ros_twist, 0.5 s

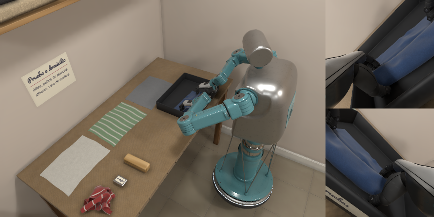R 450 -104 824, 10 0 -100, 100 0 10, 57, tips 15 12 124, 21 83 125, 4 85 125. L 458 110 824, 10 0 -100, -100 0 -10, 54, tips 15 -13 124, 21 -81 126, 4 -83 125. Base. Camera -125 1207 2006, 43 -60 -68, -84 -54 -6

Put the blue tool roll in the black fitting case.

right_twist: {linear: {x: 0.000, y: 0.000, z: -0.001}, angular: {x: 0.00, y: -0.04, z: 0.00}}
right_gripper: {position: 0.041}
right_thumb: {thumb_x: 0.000, thumb_y: 0.018, thumb_z: 0.000}
right_index: {index_x: 0.000, index_y: -0.016, index_z: 0.000}
right_middle: {middle_x: 0.000, middle_y: -0.013, middle_z: 0.000}
left_twist: {linear: {x: 0.000, y: 0.001, z: 0.001}, angular: {x: 0.00, y: -0.03, z: 0.00}}
left_gripper: {position: 0.038}
left_thumb: {thumb_x: 0.000, thumb_y: -0.014, thumb_z: -0.002}
left_index: {index_x: 0.000, index_y: 0.009, index_z: -0.002}
left_middle: {middle_x: 0.000, middle_y: 0.011, middle_z: -0.002}
cmd_vel: {linear: {x: 0.000, y: 0.000}, angular: {z: 0.000}}
